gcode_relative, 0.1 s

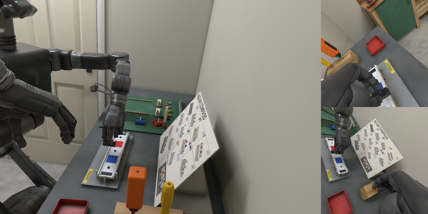R 519 -352 311, 0 0 -100, 64 77 0, 64, tips 14 7 124, 21 86 126, 4 87 126, -13 87 122, -27 89 109. L 493 -33 101, -1 0 -100, -26 97 1, 7, tips 15 -35 124, 23 -58 126, 6 -58 125, -10 -43 56, -22 -42 51. Base. Camera 846 -651 593, -23 87 -43, 94 31 11

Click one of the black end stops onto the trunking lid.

T1 G91 G1 X0.0 Y0.0 Z0.0 A0.0 B0.0 C0.0 S64.0
T2 G91 G1 X9.7 Y-20.5 Z-0.9 A0.0 B0.0 C0.0 S0.0
